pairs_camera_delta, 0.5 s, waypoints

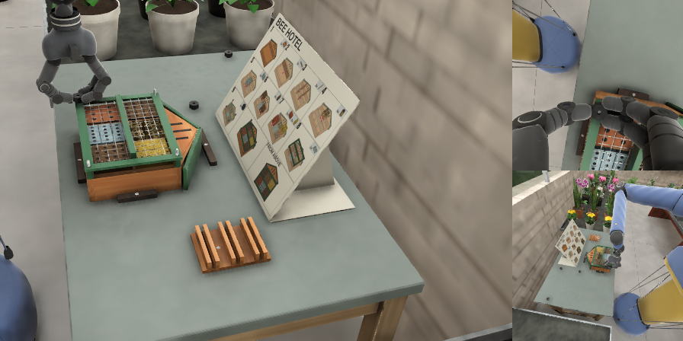R -407 -161 1279, -6 79 60, 89 -23 40, 14, tips 0 -20 158, 15 16 160, -15 16 160. Base. Camera 754, 7 -80 -60

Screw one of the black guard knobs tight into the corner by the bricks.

position x=+1 y=-1 z=-1 rotation rx=+2.2 ry=-25.6 rz=-19.4 grip=+15 thumb thumb_x=+0 thumb_y=-6 thumb_z=+0 index index_x=+0 index_y=+9 index_z=-1 middle middle_x=+0 middle_y=+8 middle_z=+0 | base forward=+0 left=+0 turn_left=+0.0
